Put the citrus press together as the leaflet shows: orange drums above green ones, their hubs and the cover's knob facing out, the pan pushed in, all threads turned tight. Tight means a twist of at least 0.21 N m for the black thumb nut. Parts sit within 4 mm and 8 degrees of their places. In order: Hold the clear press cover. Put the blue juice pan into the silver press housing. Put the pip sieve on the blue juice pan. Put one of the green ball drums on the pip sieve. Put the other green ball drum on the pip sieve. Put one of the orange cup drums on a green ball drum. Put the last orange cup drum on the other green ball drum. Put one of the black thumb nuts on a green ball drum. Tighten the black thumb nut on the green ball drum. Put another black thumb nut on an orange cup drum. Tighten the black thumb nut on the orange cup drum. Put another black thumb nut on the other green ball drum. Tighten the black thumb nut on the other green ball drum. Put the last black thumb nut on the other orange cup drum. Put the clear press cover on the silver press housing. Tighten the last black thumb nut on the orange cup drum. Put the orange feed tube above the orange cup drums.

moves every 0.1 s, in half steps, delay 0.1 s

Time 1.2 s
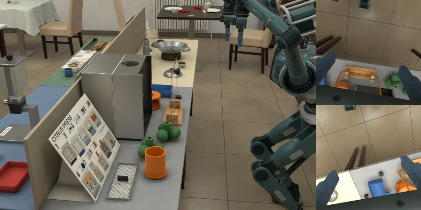C524 R596633773500600500481500402110e657596812 L598624707501600501481501402110e641604655

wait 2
L496502502501500502500
L490504503503502505500
L485504506504504507500
L479506507506506511500
L472508511508508514500
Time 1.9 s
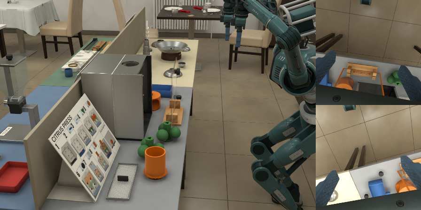C524 R596633773500600500481500402110e657596812 L596624708496600503479502402110e640604655

L466508512507508517500
L460508515509510520500
L457506517511512524500e499508487
L451504518511514528500e501510486
L447500520511516533500e499514485
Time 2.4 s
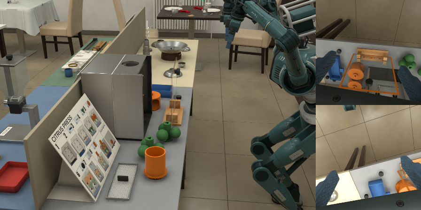C524 R596633773500600500481500402110e657596812 L585626712478597512469505405110e639606652

L444496522510520535500e495516482
L441490526511522540500
L439484527511522544500
L442478527510526547500
L446468530508528552500
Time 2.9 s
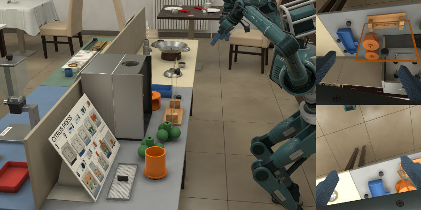C524 R596633773500600500481500402110e657596812 L569624718449581528450499413110e637611648

L449460532509530557500e499522478
L458450535506532561500
L468440533503532564500
L480432534503532567500
L495424532501532572500
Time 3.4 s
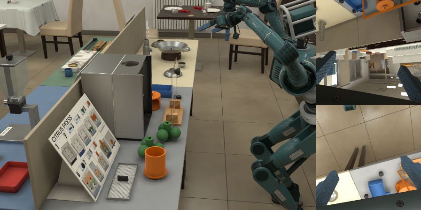C524 R596633773500600500481500402110e657596812 L558611727425543550435469431110e636617642

L510418531498532579500e503526476
L526410527494532585500e505524477
L543406524491530592500e505524479
L559408520489526595500e502524483
L575412516483522603500e503520485
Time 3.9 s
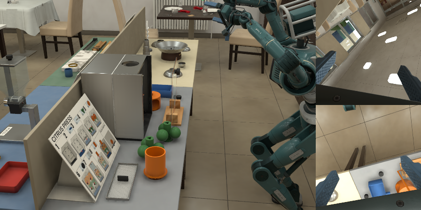C524 R596634773500600500481500402110e657596812 L564588735432488572462422451110e636624636

L585422513478516606500e502516487
L588442511476512605500e502512492
L585466510473508600500e503508494
L581488510467506598500e501504497
L573508512464504595500
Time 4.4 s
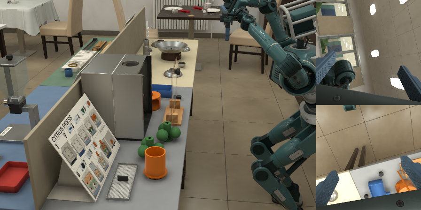C524 R596633773500600500481500402110e657596812 L587572739472458587544414473110e637628633

L561532515461502590500
L550550511457502588500
L535566506453502585500e502500499
L520582498449500581500e499504498
L501590490447500575500
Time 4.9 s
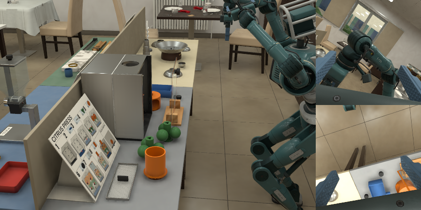C524 R596633773500600500481500402110e657596812 L601584741500487599595470496110e638628632

L488594482445500569500
L475596471442498564500
L462594457441496558500e502500499
L454588445440496553500e500500500
L446580436441494546500e502500499
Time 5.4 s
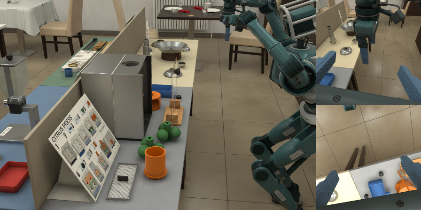C524 R596633773500600500481500402110e657596812 L595610733492539592595530496110e639628632

L446568427442492539500e503498501
L446560418441490535500e503498501
L448550414445490528500
L451540411447488524500
L457530410450488521500
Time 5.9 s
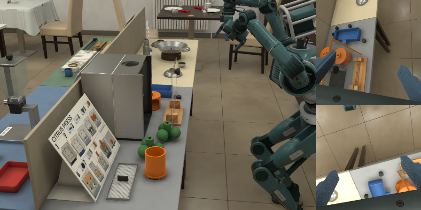C524 R596633773500600500481500402110e657596812 L581627711468574560582553478110e640628631

L462522411454488516500
L468514413457486512500e498500501
L475510418459486509500e496500500
L482506426464486506500e500498500
L486500433469486506500e503498501
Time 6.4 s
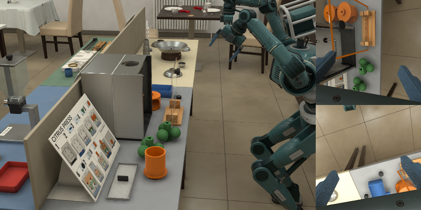C524 R596633773500600500481500402110e657596812 L572632687454586522579551465110e640628631

L491498441472488504500e501498502
L494498448477488504500e500498500
L496496456480490502500e502500499
L499496464485492501500
L500498475488494500500
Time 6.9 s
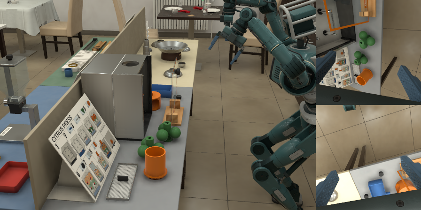C524 R596634773500600500481500402110e657596812 L570631672451587497581545463110e641628631

L499498482493496499500
hold
L499500498
L500500500
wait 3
B502502500
B504506501
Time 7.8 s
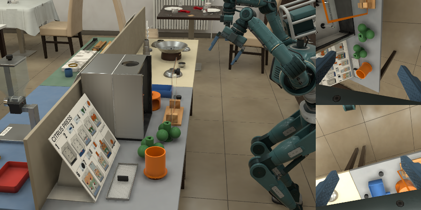C524 R596633773500600500481500402110e657596812 L570631669451587493582543463110e641628631

B507511501
B510514501
B513517502
B515521502
B517524502
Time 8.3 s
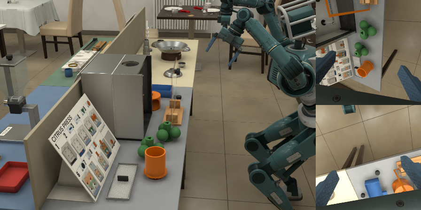C524 R590633767500600500482500402110e652596807 L565630664451587492582543463110e636628626

B519527503
B521530503
B523532503
B525534503
B525535503
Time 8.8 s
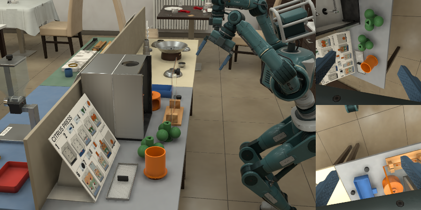C524 R577633753500600500483500401110e638596794 L553631649451587492583543464110e624628612

B526537504
B527538504
B528539504
B527539504
B527538504
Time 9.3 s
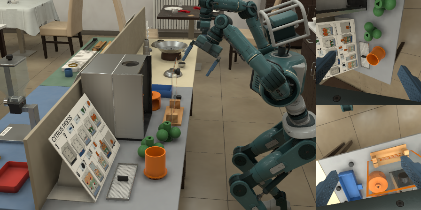C524 R558633734500600500484500401110e619596775 L536631630451587491583543465110e608628594

B526537503
B526536503
B525535503
B524534504
B522531503
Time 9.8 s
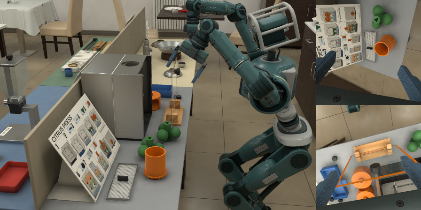C524 R541633715500600500485500401110e601596757 L520631611451587491584543466110e592628575

B520528503
B519526502
B517523502
B514519502
B511516502
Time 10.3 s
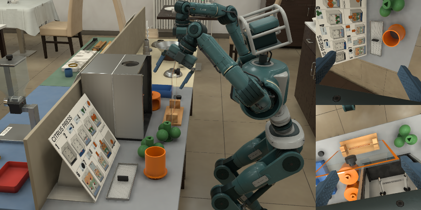C524 R527634700500600501486501401110e587596743 L508631596451587490584543467110e580628561

B509513501
B507509501
L500500500 B504505501
hold
hold
